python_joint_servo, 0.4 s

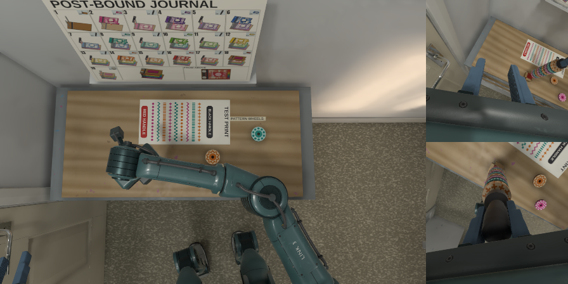R joints 95 -8 -81 56 90 -101 -142, 494 92 338, -2 -1 -100, 45 -89 0, 31. L joints 100 96 -55 132 93 -86 -144, 367 372 501, 72 -2 -69, -3 -100 0, 37. Torso joints 450. Base. Camera 409 -64 1185, 12 -4 -99, -28 -96 1
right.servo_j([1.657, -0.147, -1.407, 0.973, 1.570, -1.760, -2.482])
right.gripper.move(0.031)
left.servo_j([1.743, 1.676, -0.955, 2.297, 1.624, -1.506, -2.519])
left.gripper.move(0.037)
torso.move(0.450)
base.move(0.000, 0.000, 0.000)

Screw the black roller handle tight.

right.servo_j([1.632, -0.135, -1.375, 0.999, 1.531, -1.763, -1.505])
right.gripper.move(0.000)
left.servo_j([1.739, 1.683, -0.960, 2.303, 1.621, -1.497, -2.519])
torso.move(0.453)
